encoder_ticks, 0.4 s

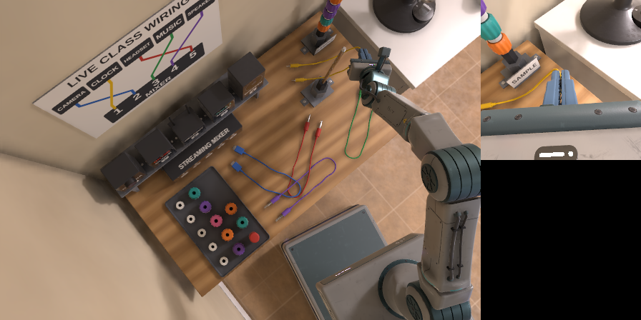R joints 11 44 -5 100 -149 20 -19, 728 -229 132, 70 -41 -58, -50 -87 1, 2. Torso joints 487. Camera 456 333 1206, 13 -7 -99, -45 -89 0
2178,2554,1992,3183,357,2273,1836,2,487

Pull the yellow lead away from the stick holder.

2086,2442,1881,3216,464,2177,1764,0,487
